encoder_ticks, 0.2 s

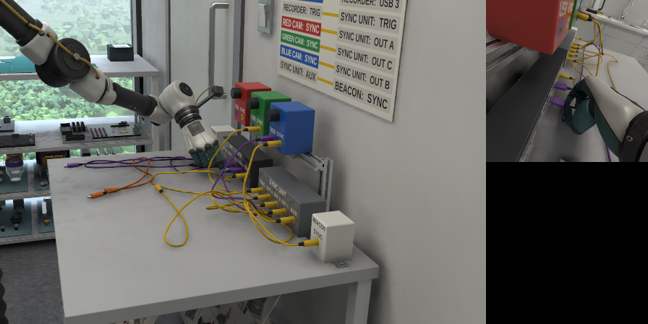R joints 30 26 32 -25 -76 143, 386 -634 20, 18 -37 -91, -79 -61 9, 0, tips 15 40 106, 19 54 109, 6 45 63, -10 43 56, -22 41 51. Torso joints 440. Base. Camera -855 -1208 494, 88 36 -31, 39 -92 3
2388,2338,2409,1759,1181,3672,0,15,40,106,19,54,109,6,45,63,-10,43,56,-22,41,51,440,0,0,2048

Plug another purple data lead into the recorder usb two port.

2430,2339,2351,1740,1213,3676,0,21,64,87,25,29,88,6,45,63,-10,43,56,-22,41,51,440,0,0,2048
